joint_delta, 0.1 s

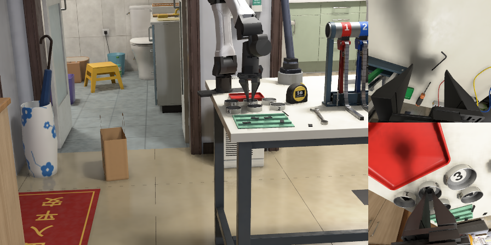R joints 8 -9 136 40 98 32, 286 -269 17, 24 -11 -97, 43 90 0, 11. L joints -16 2 100 77 90 -15, 291 377 132, 2 0 -100, -2 100 0, 75. Camera 1920 -837 457, -94 19 -29, 21 98 -3

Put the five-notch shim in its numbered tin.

R500502501497500500497
